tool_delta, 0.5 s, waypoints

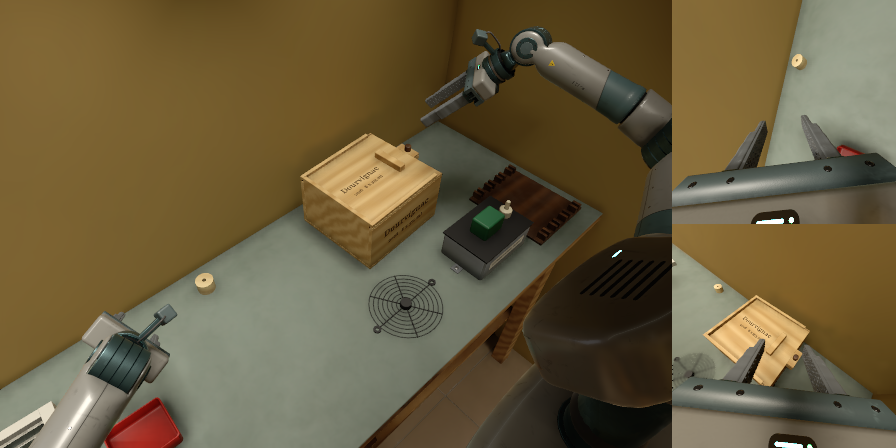R 210 668 981, -68 71 18, 26 0 97, 70. L -395 805 477, -31 71 64, 75 60 -29, 63. Base. Camera 989, -1 73 68, 100 2 0

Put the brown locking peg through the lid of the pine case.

R501498499500500500500 L500500500500500500500 B500500500
